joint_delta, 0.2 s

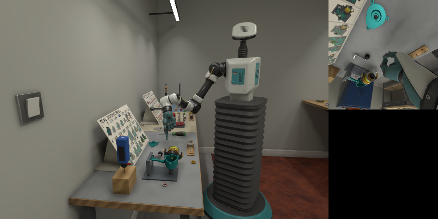R joints 16 25 102 54 -82 158, 572 -260 933, 77 60 -21, -28 2 -96, 0, tips 32 78 95, 29 110 121, 5 40 64, -10 37 59, -22 37 55. Torso joints 390. Base. Camera 1449 421 1300, -76 -61 -21, -62 78 -2

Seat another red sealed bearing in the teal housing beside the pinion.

R464579527530462465500t500500500i500501500m500499501r500500500l500500500
